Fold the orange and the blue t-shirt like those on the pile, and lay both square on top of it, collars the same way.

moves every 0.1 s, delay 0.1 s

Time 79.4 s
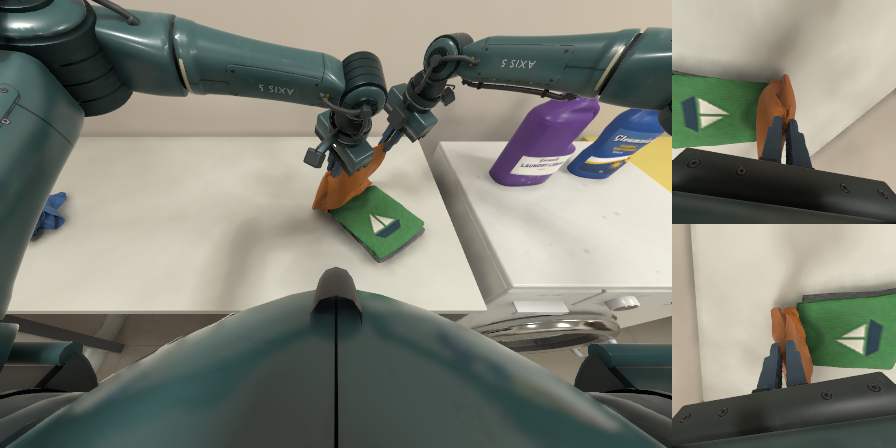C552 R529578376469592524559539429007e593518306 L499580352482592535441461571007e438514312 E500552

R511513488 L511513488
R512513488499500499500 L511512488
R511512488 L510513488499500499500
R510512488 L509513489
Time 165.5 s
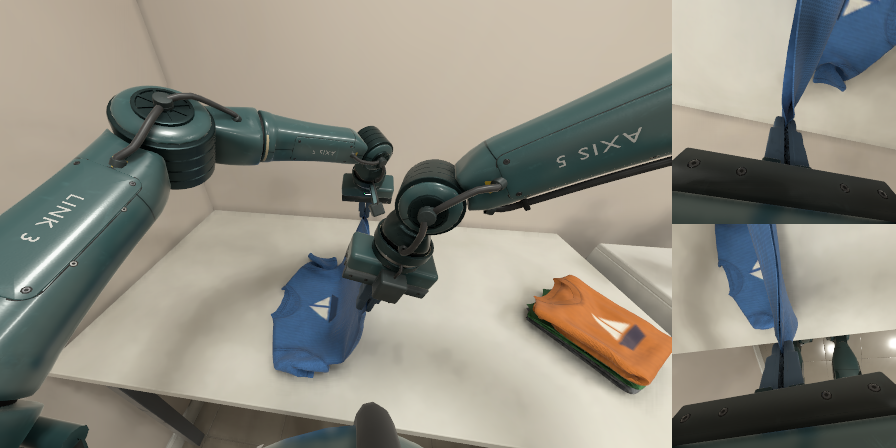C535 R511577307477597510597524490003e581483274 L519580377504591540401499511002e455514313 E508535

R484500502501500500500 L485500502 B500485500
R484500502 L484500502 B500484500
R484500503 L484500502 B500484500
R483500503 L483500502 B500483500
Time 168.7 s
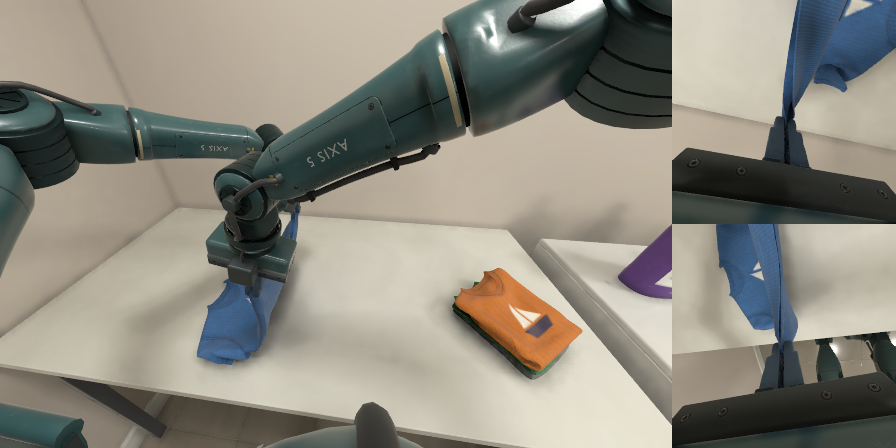C535 R464577312477597511597524490003e541491284 L472580383504591540401500511002e418512308 E508535

R499500501 L499500500
hold
hold
hold
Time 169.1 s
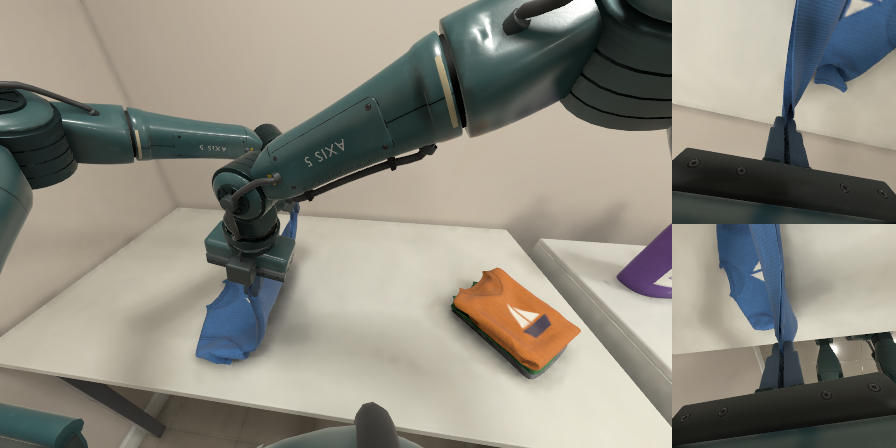C535 R464577313477597511596525490003e540492285 L471580383504591540401500511002e417512308 E508535

hold
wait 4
R501501500 L501501500
R507506499 L507506499
R513512498499500500500 L513512498499500501500
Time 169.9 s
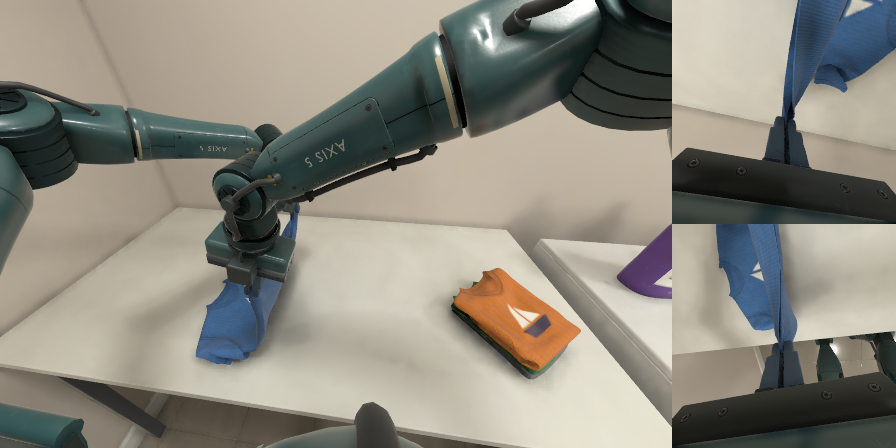C535 R464577313477597511597524490003e541492285 L472580383504591540401500511002e417512308 E508535

R516515498 L516515498
R516516498499500500500 L516516499
R516516498499500499500 L515515499500500501500
R516515497 L515515498499500501500
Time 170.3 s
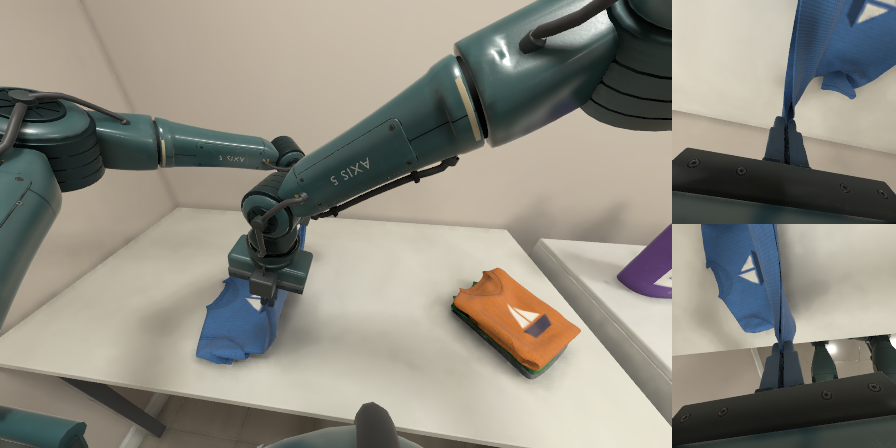C535 R470583312476597510596525490003e544492286 L478586382503592539401499511002e422514310 E508535

R516515497499500500500 L515515498
R515515497499500500500 L516515498499500501500
R515515498499500500500 L516515498
R515515497499500500500 L515515498
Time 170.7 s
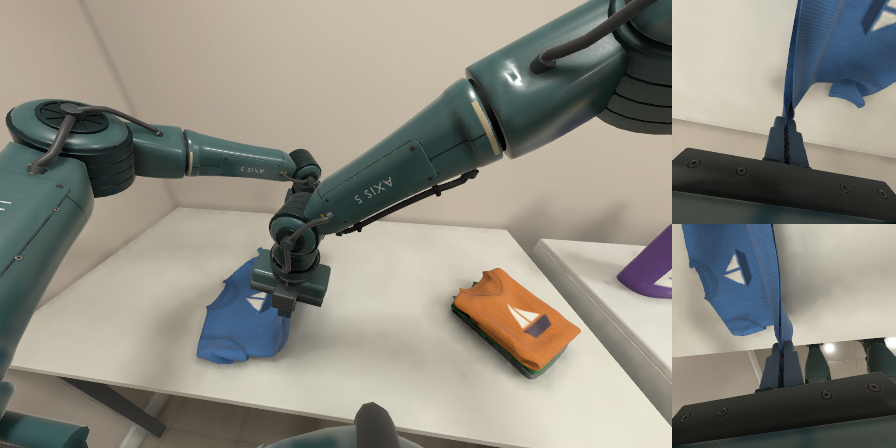C535 R477590311477597508597524490003e547493287 L485593381502592538401497511002e429517313 E508535

R516515497 L514515498499499500500
R515515498499500500500 L515514498
R515515498 L515515498499500501500
R515515498 L515515498
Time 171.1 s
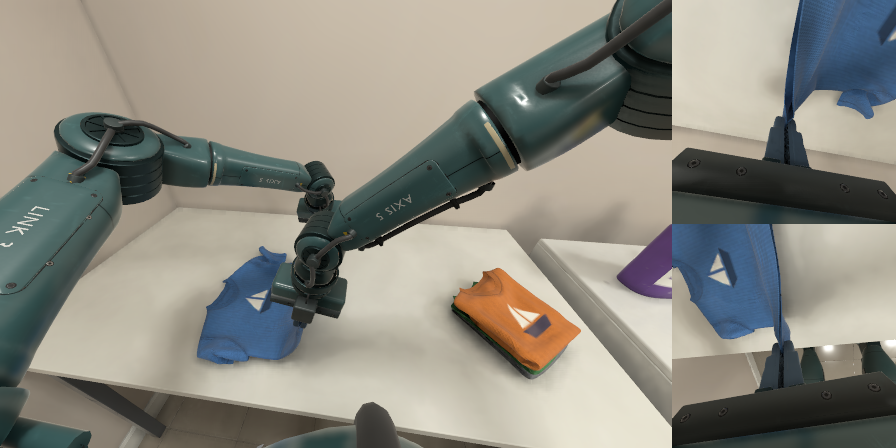C535 R484597310476597507596524490003e550494288 L492599380501593537401497510002e435520315 E508535

R515515497499500500500 L515515498
R515514497 L515514498499500500500
R515514497 L515515498
R516515498499500500500 L515515498
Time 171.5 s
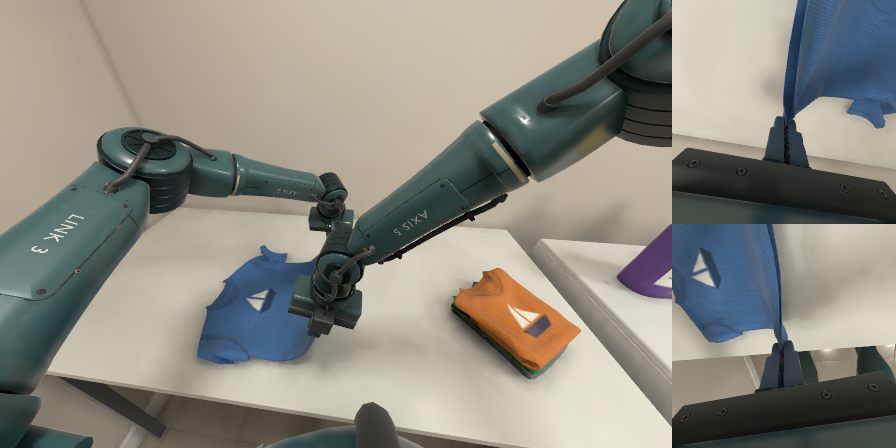C535 R490603309476597506596524490003e552495290 L498606380500593536401496510002e441525317 E508535

R515515498 L515515498
R515515497499500500500 L515515497499500500500
R515515497499500500500 L514515498
R515515497 L515515498499500500500
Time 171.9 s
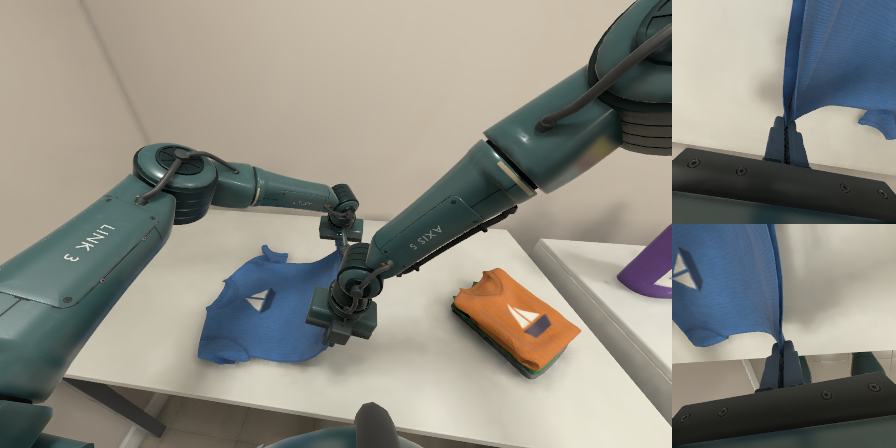C535 R496609308476597505596525489003e554497291 L504611379500594535401496510002e448529318 E508535

R515515497499500500500 L515515497
R515516497499500501500 L515515497
R515515498 L514515498499500500500
R514514498 L514514499
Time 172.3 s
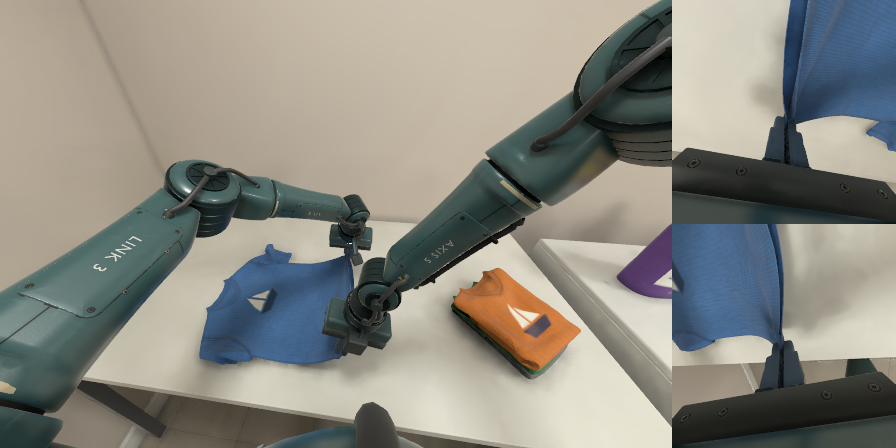C535 R503616307474597504596526489003e555500293 L511619377500594534401496510002e454535318 E508535

R514513497 L514513498
R513513497499500501500e513511506 L514513498
R513513498e523516509 L513512498
R512512498500500501500e525517508 L512512499
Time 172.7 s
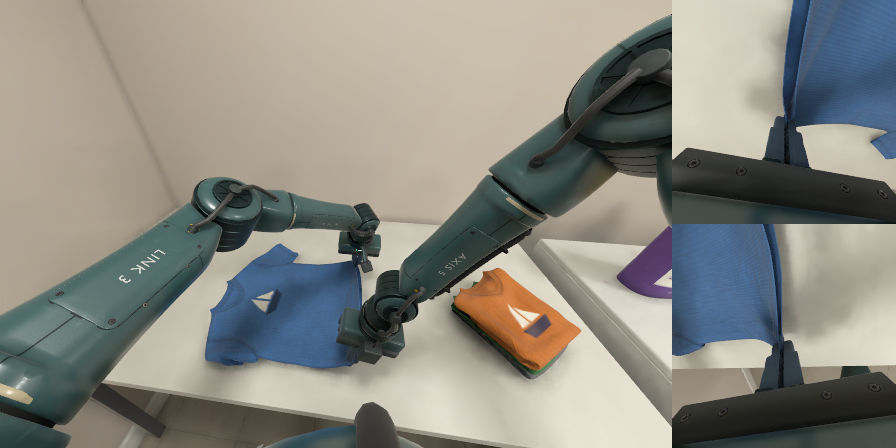C535 R508621306474596503596526489003e558503295 L516623377500594533401497510002e461540317 E508535

R511511498e521515506 L511511499
R511511498500500501500e520514504 L511511498
R511510498e519514503 L511509499
R511510498500500501500e518514503 L510509499
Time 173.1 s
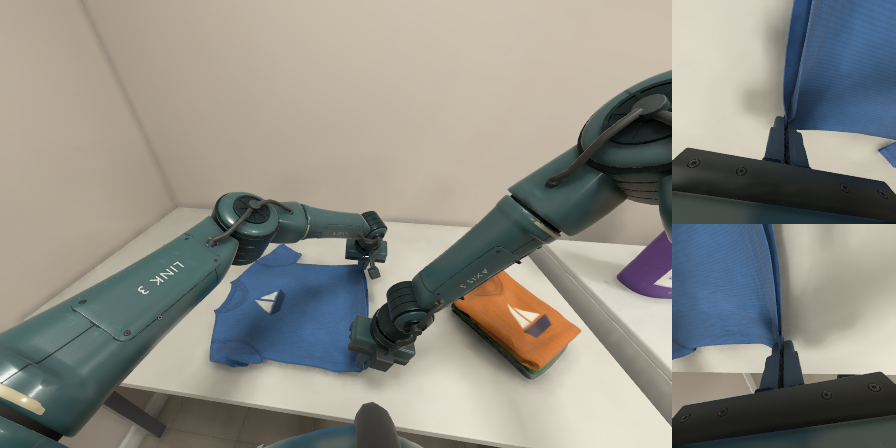C535 R514626306472596503595528489003e567509298 L521629376500594533401496510002e467545315 E508535

R510509498e518513502 L510509499
R509509499500500501500e517513501 L510509499
R508508499500500501500e516512500 L509508499
R508507499500500501500e514511500 L507507499
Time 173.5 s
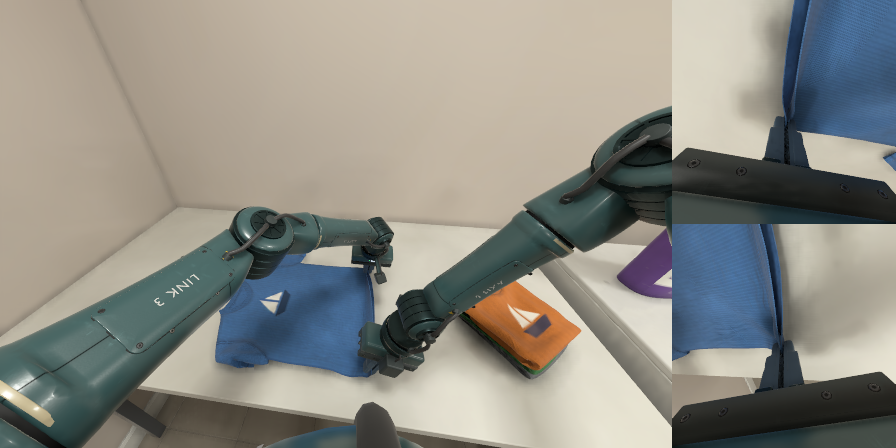C535 R518630305470595503595530489003e575515299 L525633376500594533401497510002e472550313 E508535

R505504499e509506500 L505505499
R502502500e503502500
hold
R500500500
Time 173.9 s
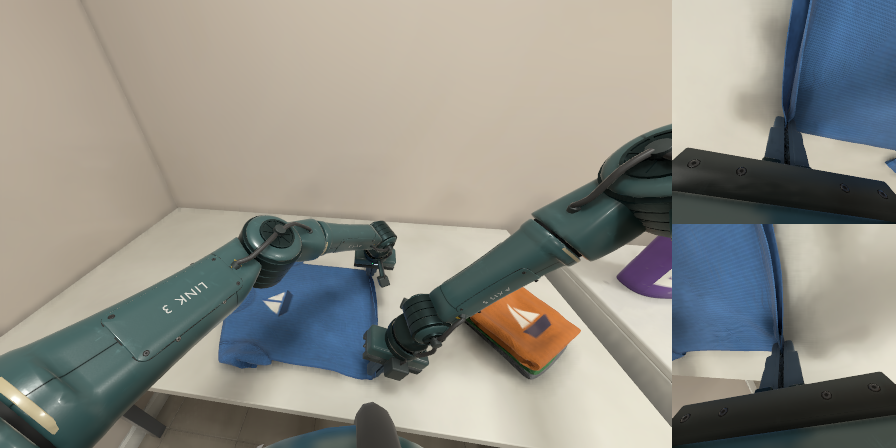C535 R519632305470595503595531489003e579518299 L527635375500594533401497510002e475553312 E508535

hold
hold
L500500501
hold
L501500501
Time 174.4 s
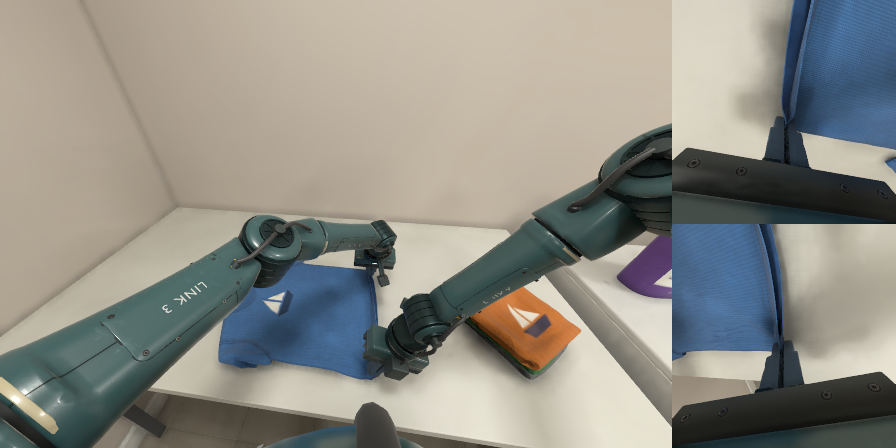C535 R519632305470595503595530489003e579518299 L527634376500594533401497510002e475553312 E508535

hold
hold
hold
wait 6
R500500500500500500513 L500499500500501500513
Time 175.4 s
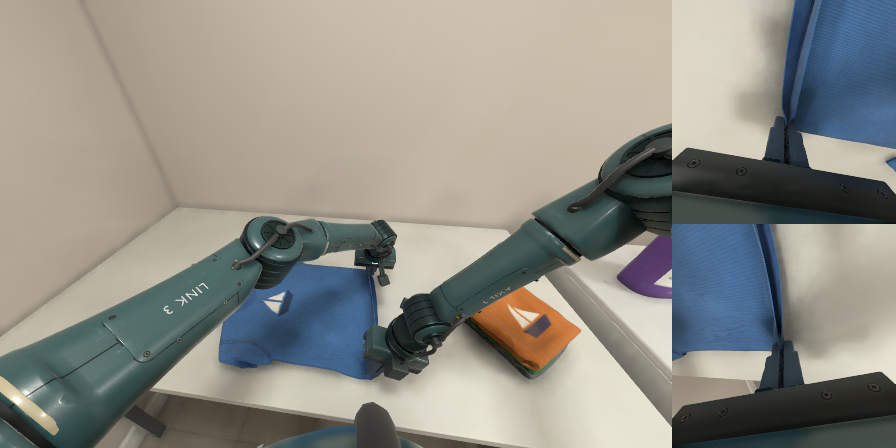C535 R519632305470595503595530489003e579518299 L527634376500594533401497510002e475553311 E508535

R501499500500500500527e507503499 L501499500500501500527
R502498500e511505498 L501498500
R502497500500500500524e512504497 L502498499501500500527
R502497499e511503497 L502496500
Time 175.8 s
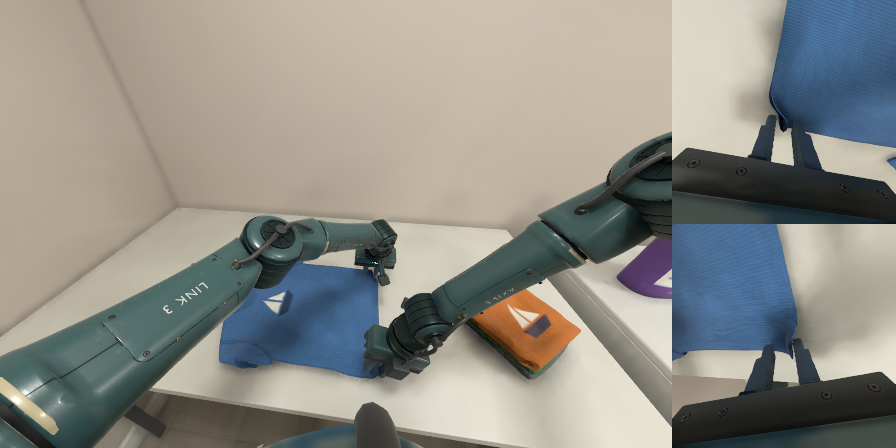C535 R520631305470595503595531489030e581519298 L528634376500594533401497511026e475553311 E508535

R502496499500500500515e510502497 L503496500501500500519
R503495500e510501497 L504495499501500499500
R504494499500500500506e511501496 L504494499502500499507
R505493499e512500495 L504492499502500500500
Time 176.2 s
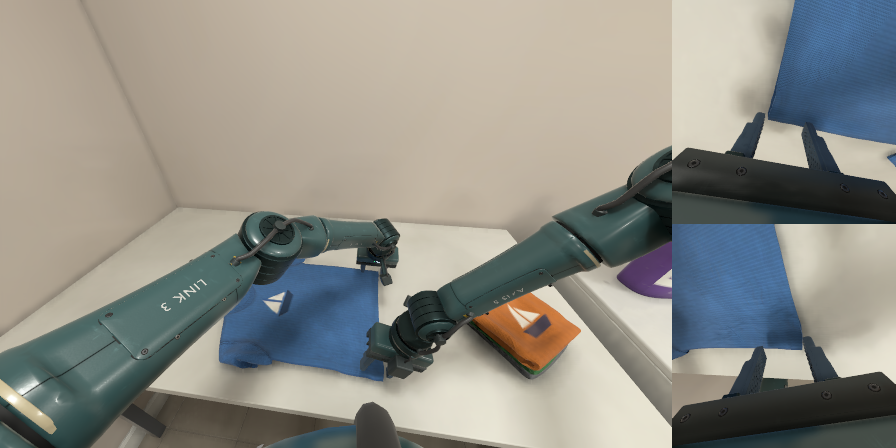C535 R521630305470595503595531489054e585521297 L529632376501594535401497511054e475551312 E508535

R505491499e512499494 L504490499503500500500
R504486500500500499500e513498493 L504487499
R503482500500500498500e515498492 L503483500502500499500e492489504
R502477500499500496500e512496492 L502477500502500497500
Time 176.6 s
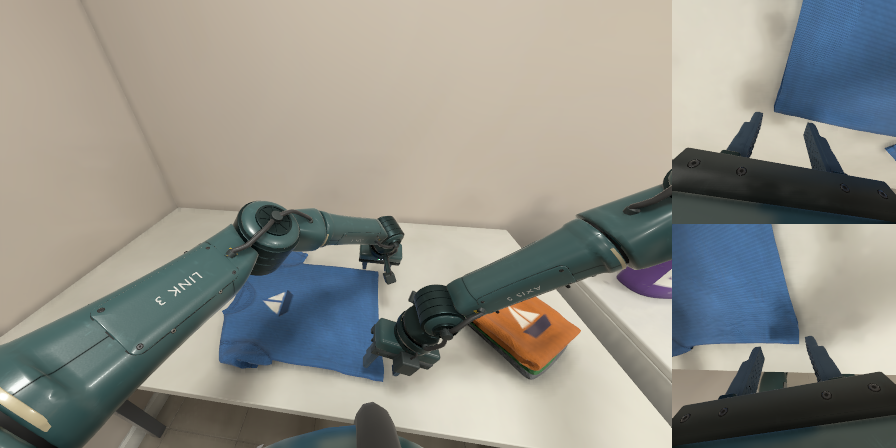C535 R523625305471596503595530490055e591520295 L531627375501592538401497511055e474547312 E508535

R503475500499499494500e510494492 L500475499502499496500
R507476500500494495500e512498491 L492477493499494496500
R511480501502488496500e518500489 L485483485496489496500
R514482503502485497500 L480486483495486496500
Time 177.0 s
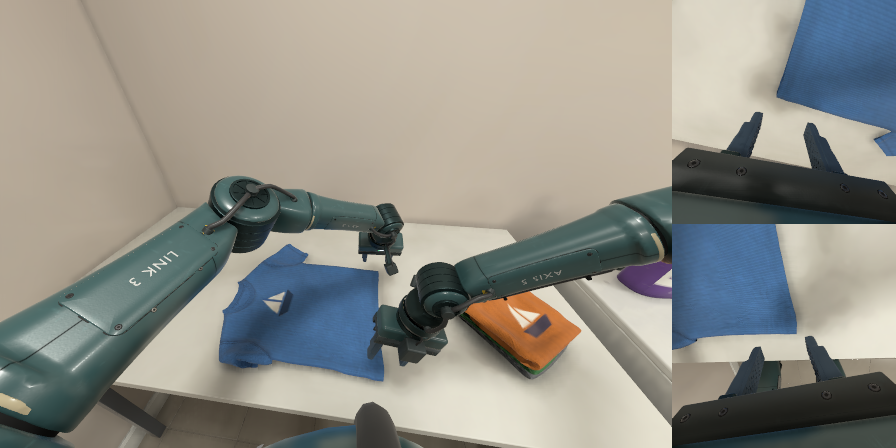C535 R525614305477597502597523495055e597518291 L529617373504592539400502505055e468539315 E508535

R515483503502484497500 L478487482494485496500
R514484503502484497500 L478487483494484496500
R514485503502484497500 L478487483494485496500
R514486503502484497500 L478489483495485496500
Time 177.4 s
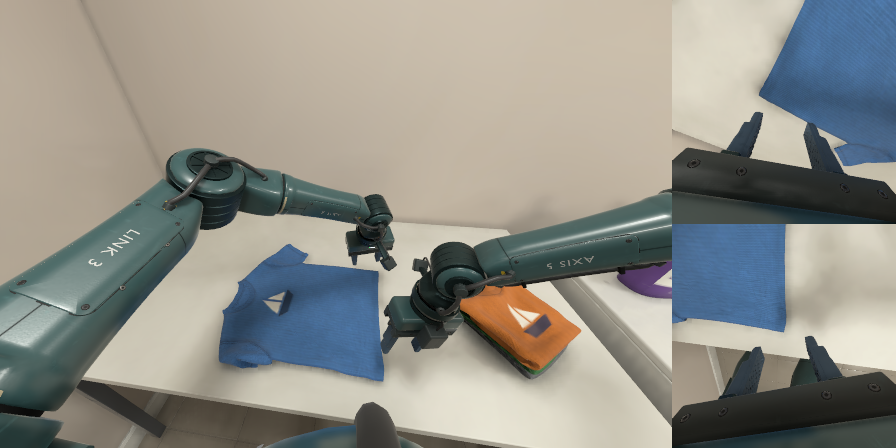C535 R531607306481598501597518519055e603516286 L520612366502595533402508482055e458531317 E508535

R514487504502485497497 L478490484495485496497
R514488504503485496500 L478490484494485496500
R514490505503484496500 L478491484494485495500
R514493505502484497500 L478493484495485496500
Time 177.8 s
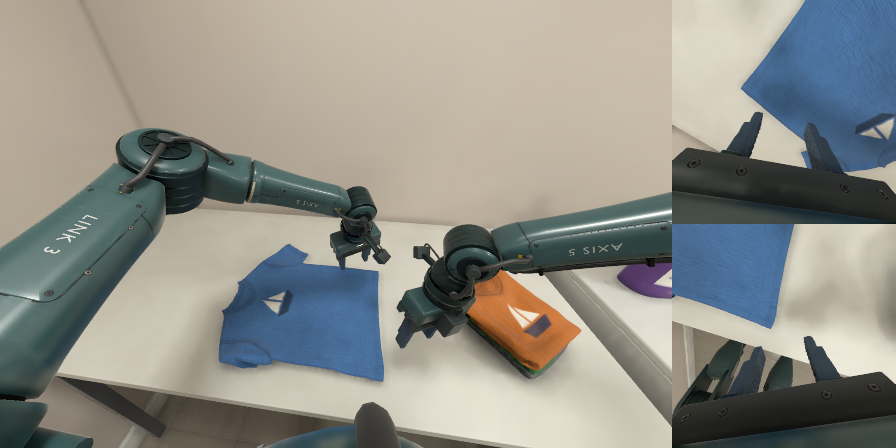C535 R537602308486599501591512541052e607514282 L511607359502597526409512461055e447525317 E508535

R514494505502485497500 L478494484495485496500
R514496505502485497500 L478494485495485497500
R513497506501483498500 L477494485495484498500
R513498506500483498500e504500496 L477495485495484499500e483490495
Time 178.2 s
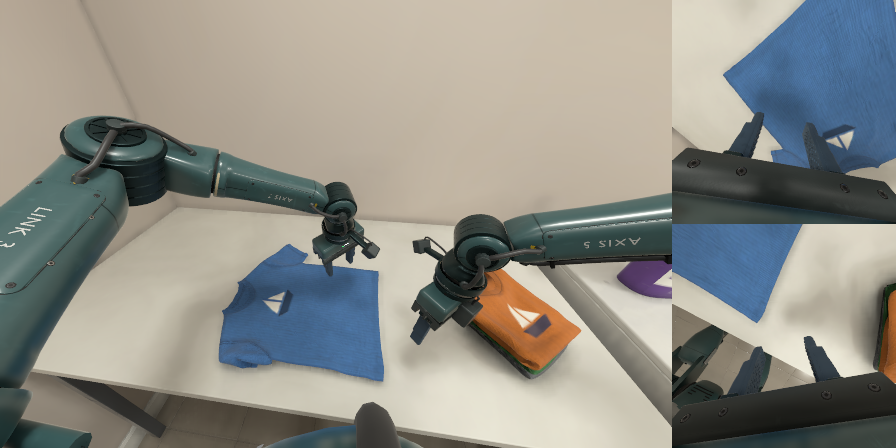C535 R543600310490600501581507558052e609513279 L502604353502598520419514443052e436521316 E508535

R513498506500483498500e503499497 L477496485496483499500
R513497508501483498500 L477496486496483499500
R513498508501483498500 L476496485495483499500
R513499508501483498500 L477496486495483499500
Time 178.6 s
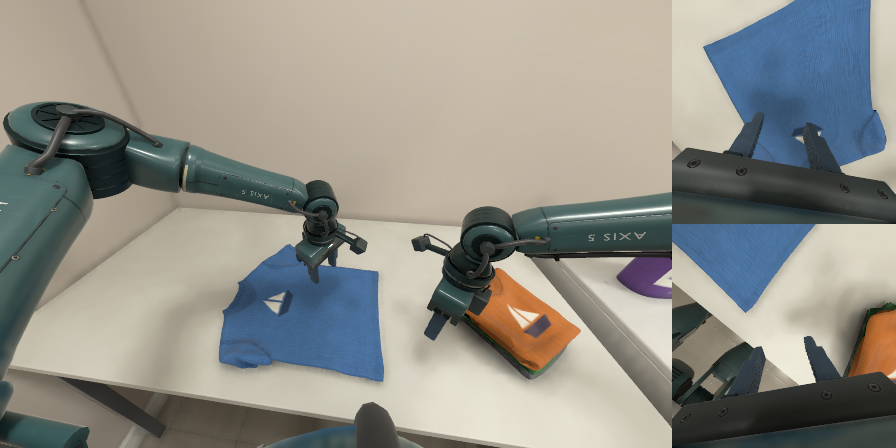C535 R549599313493600499561505579052e611514278 L492602346500599514438511422052e428517313 E508535

R513499508501483498500 L477497486496483499500
R513498509501484498500 L477497486496484499500
R513498510500484498500 L476498486496484499497
R513499510500483498500 L476498487496484499497
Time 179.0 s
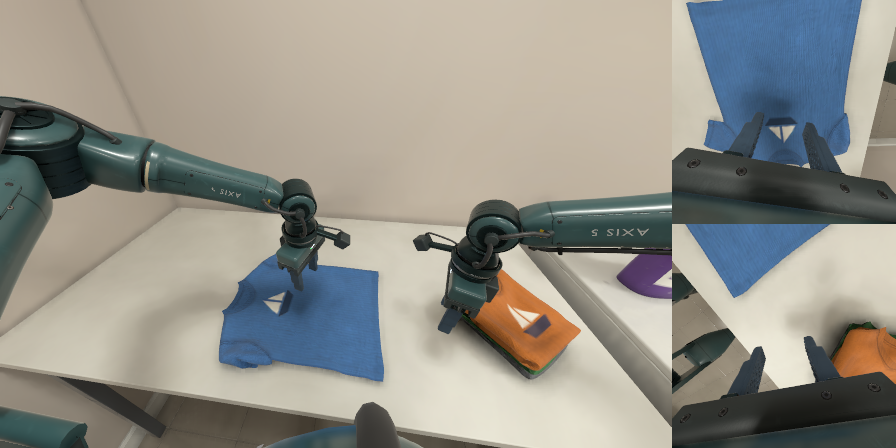C535 R554598317496600499541502591052e613516277 L482601340499600508460507409051e419516310 E508535

R513500510501483498500 L476498487496483499500
R513500510501483498500 L476499486495483499500
R511500509501484498500 L478499487496485499500
R507500506500490499500 L486500493498490499500
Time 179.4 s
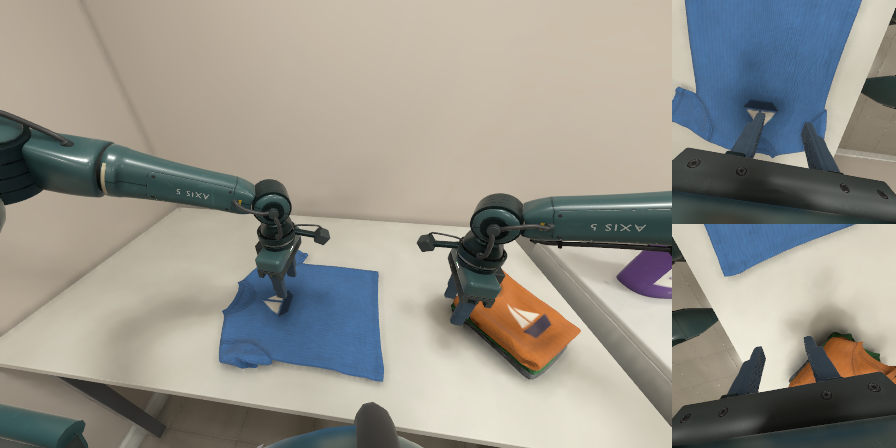C535 R560598321499600500517500599052e614517276 L471600334500600501483501401049e409516305 E508535

L495500497
hold
hold
hold
B500503500
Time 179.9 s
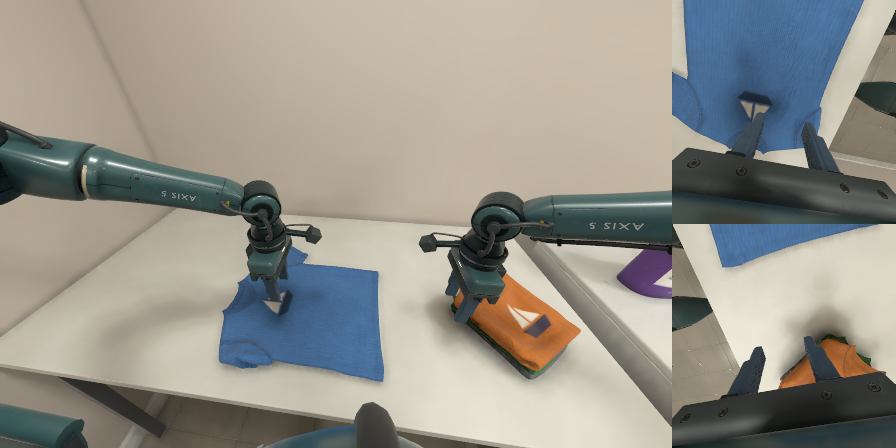C535 R561598322500600500511500599052e614518276 L469600333500600501489501401049e405516303 E508535

B500509500
B500516501
B500523501
B500528501
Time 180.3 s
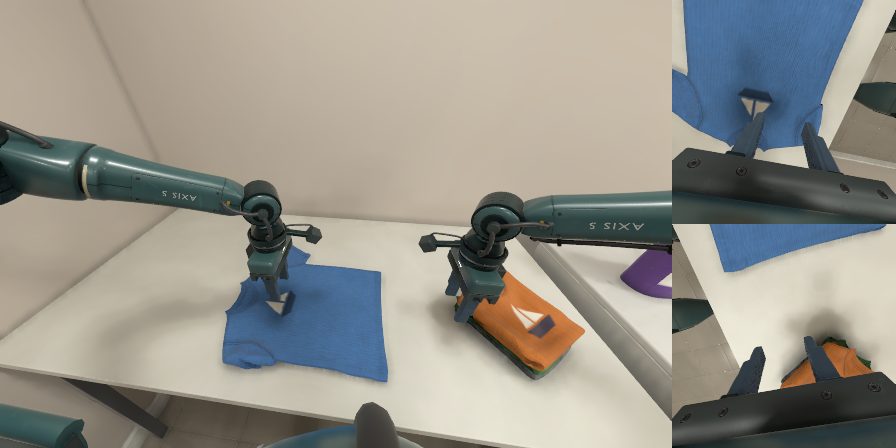C535 R561598322500600500511500599052e614518276 L469600333500600501489501401049e405516303 E508535

B500531501
B500534502
B500535502
B500535502
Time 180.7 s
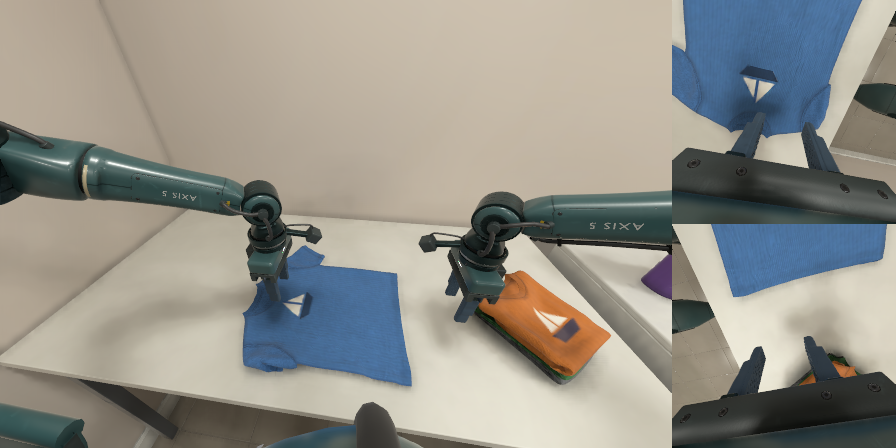C535 R561598322500600500511500599052e614518276 L469600333500600501489501401049e405516303 E508535

B500533501
B500531501
B500526501
B500522501
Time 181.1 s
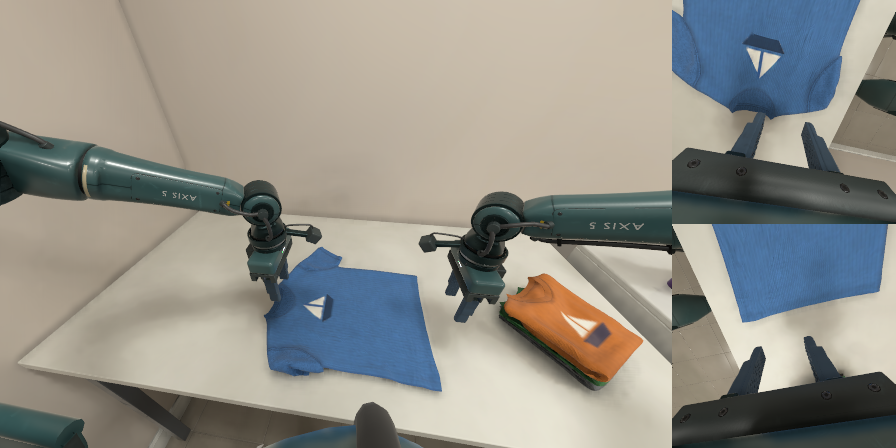C535 R561598322500600500511500599052e613518277 L469600333500600500489501401049e404516303 E508535

B500516501
B500509501
hold
hold
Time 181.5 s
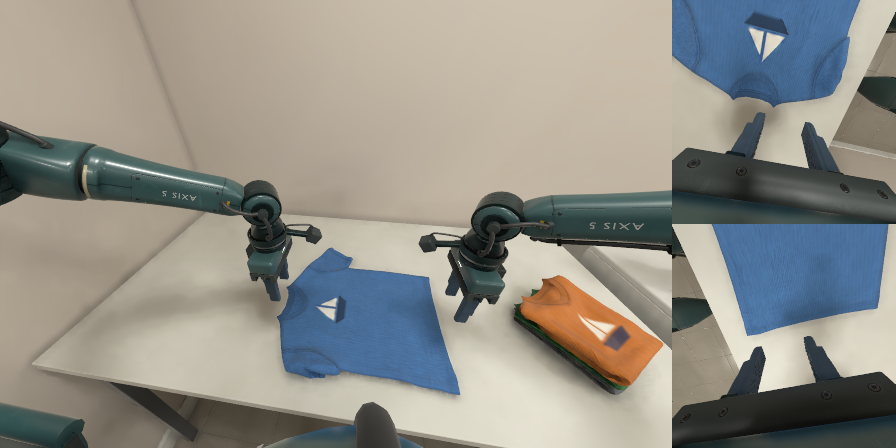C535 R561598322500600500511500599052e614518276 L469600333500600500489500401049e405516303 E508535

B500500500
R500504500e500504500 L500504500e500504500
R499511500e500511500 L499511500e500511500
R500518500e500518500 L500518500e500518500
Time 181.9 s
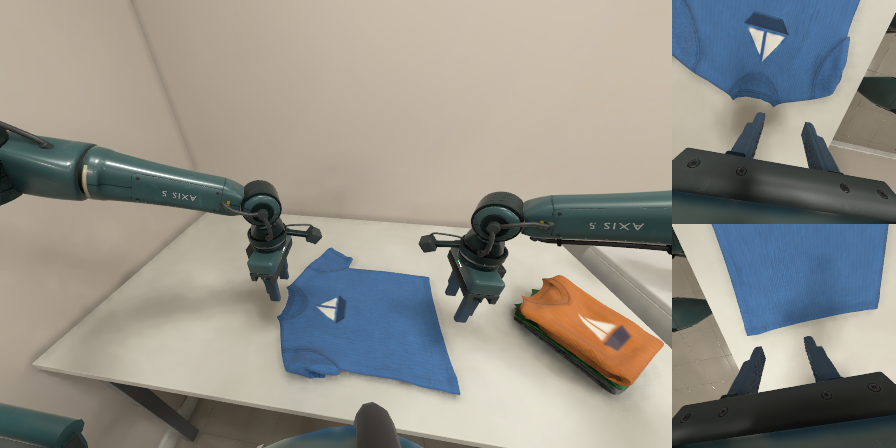C535 R561598322500600500511500599052e614518276 L469600333500600501489501401049e405516303 E508535

R500518500e500519500 L500518500e500519500
R500512500e500513500 L500512500e500513500
L500505500
hold
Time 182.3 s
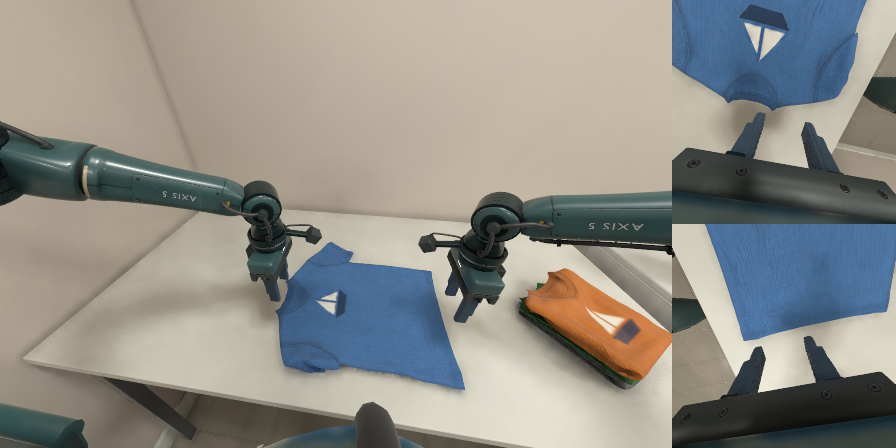C535 R561598322500600499511501599052e614518276 L469600333500600500489500401049e405516303 E508535

hold
hold
hold
E494513
E483537
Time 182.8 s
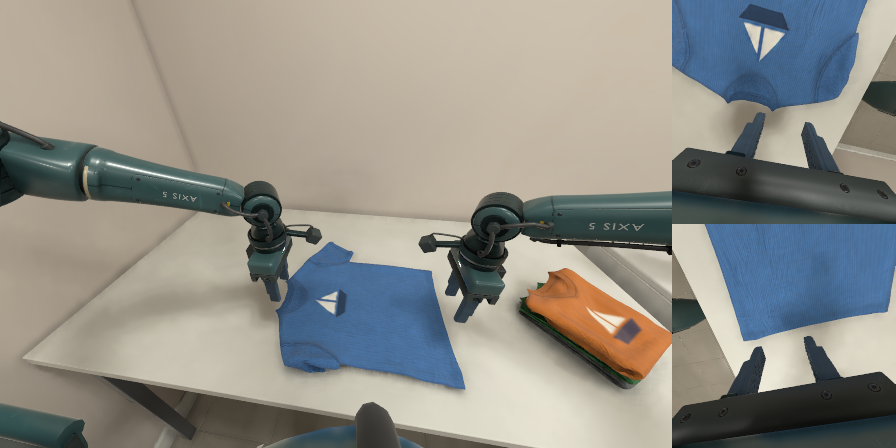C535 R561598322500600500511500599052e614518276 L469600333500600501489501401049e405516303 E508535

E472560
E468567
E476551
hold
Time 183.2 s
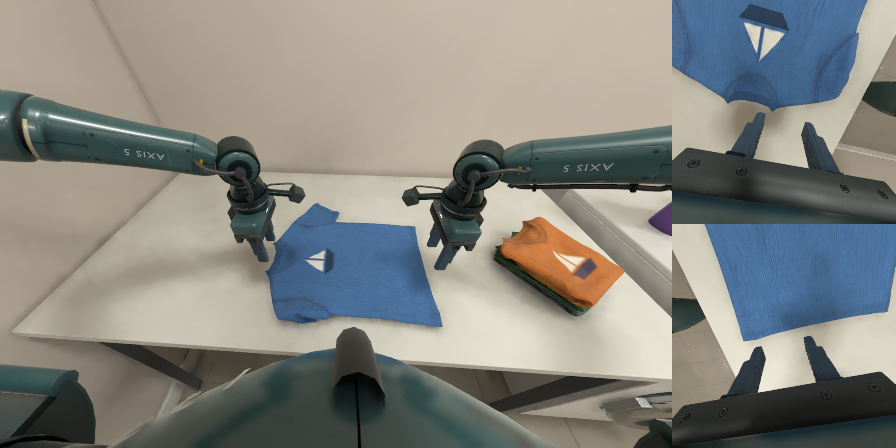C544 R554595328500600500504500600052e611515286 L462597332500600500496500400049e400513298 E504544

hold
hold
hold
hold
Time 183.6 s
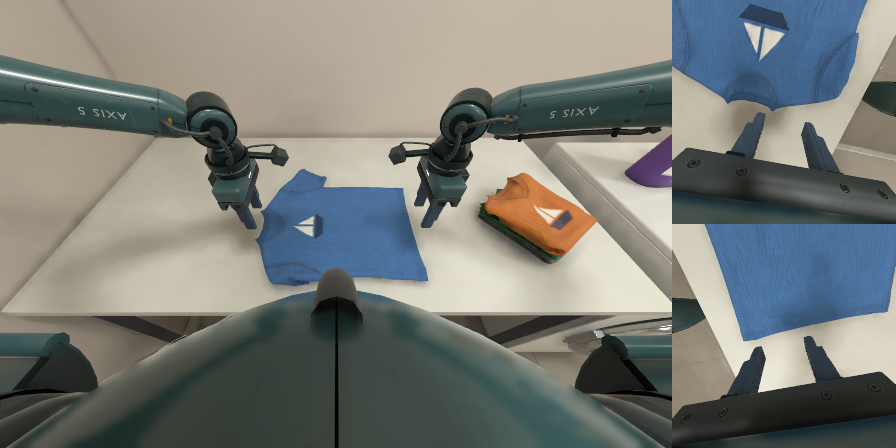C552 R548592333500600500498500600052e607512295 L455595331500600501503501400049e396510293 E500552

hold
R501516497 L501515499
R501531494 L501530498e500519507
R501537492 L501537497e499527508
R501534493e502523505 L501534498e501521507
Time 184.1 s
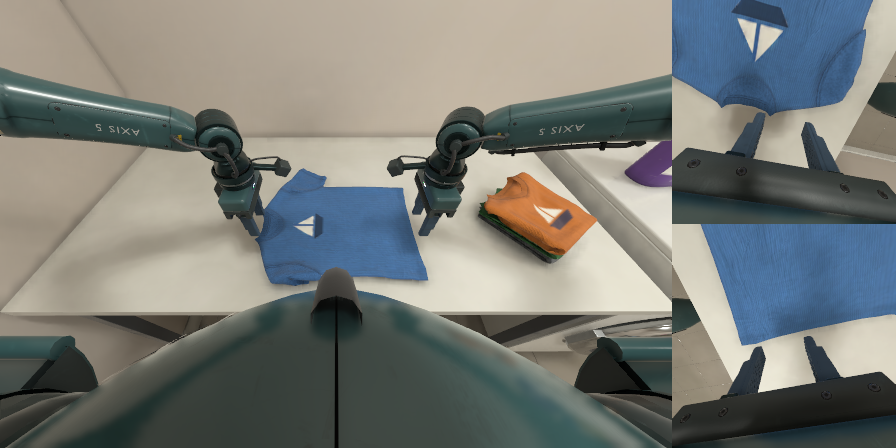C552 R548600332500600499498501600052e607515296 L456602330500600500502500400049e396514295 E500552

R501530494e503523504 L501530498500501500500e504516507
R502528495500501500500 L502527498e505513507
R501524496 L501524498e505512506
R500521496 L500521499e502516504
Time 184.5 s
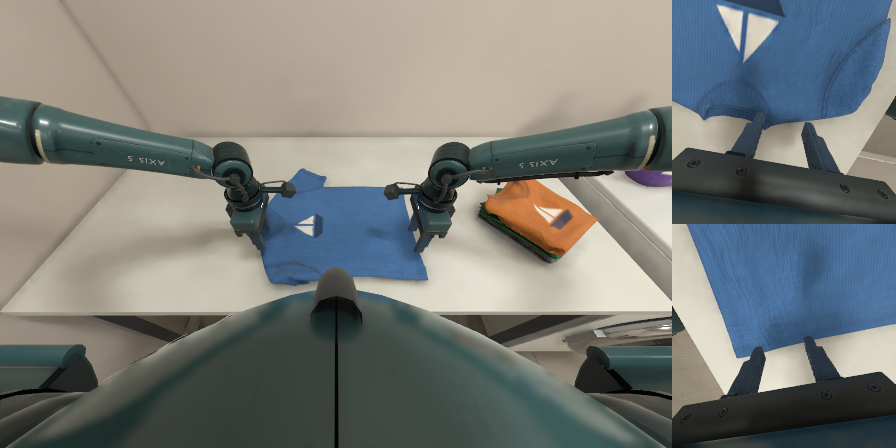C552 R548611330500600499498501600052e607523298 L456614330500600500502500400049e398522298 E500552

R500518497 L500517500e499517502
R500515498e501513501 L500515499e499515501
R500512499e503515499 L500512500e500511501
R501510500e501513500 L500510500
